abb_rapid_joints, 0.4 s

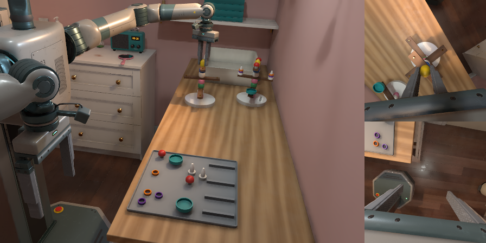R joints 102 86 -81 140 -73 102 -124, 343 -409 227, 0 0 -100, 0 -100 0, 128. L joints 111 70 -106 71 -85 96 64, 575 662 225, 0 0 -100, -90 44 0, 28. Torso joints 632. Base. Camera 685 -894 698, -11 88 -47, 99 16 5
T_ROB_R: MoveAbsJ [101.6,85.5,-80.9,140.0,-73.4,102.4,-123.6], vmax, fine, tool0;
T_ROB_R: g_MoveTo 128.0;
T_ROB_L: MoveAbsJ [111.4,70.0,-105.6,71.1,-84.7,96.5,64.2], vmax, fine, tool0;
T_ROB_L: g_MoveTo 27.9;
Set_torso [631.6];
Set_base [0.0,0.0,0.0];

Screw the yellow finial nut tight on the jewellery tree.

T_ROB_R: MoveAbsJ [101.5,85.5,-81.0,140.0,-73.5,102.3,-123.6], vmax, fine, tool0;
T_ROB_L: MoveAbsJ [110.9,70.0,-105.0,71.0,-84.8,96.6,11.6], vmax, fine, tool0;
T_ROB_L: g_MoveTo 9.8;
Set_base [-0.1,-0.1,0.0];
